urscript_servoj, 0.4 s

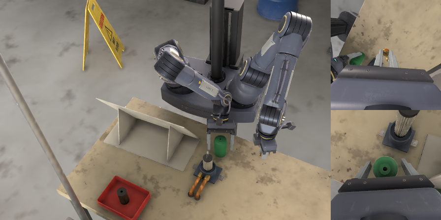R joints -36 68 29 119 -110 58 -48, 311 131 876, 50 16 -85, 30 -95 0, 87. L joints 8 12 -5 113 -23 53 119, 381 323 1014, 0 0 -100, 88 47 0, 15. Torso joints 569. Base. Camera 1262 408 2247, -58 -32 -75, -39 92 -9
servoj([-0.6201, 1.1873, 0.5011, 2.0787, -1.9136, 1.0040, -0.8356]) # right
rq_move(54) # right
servoj([0.1417, 0.2102, -0.0917, 1.9669, -0.4066, 0.9212, 2.0700]) # left
rq_move(220) # left
set_torso([0.569])
set_base([0.000, 0.000, 0.0000])

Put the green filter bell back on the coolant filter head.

servoj([-0.6197, 1.1952, 0.4963, 2.0753, -1.9209, 1.0022, -0.8324]) # right
rq_move(146) # right
rq_move(255) # left
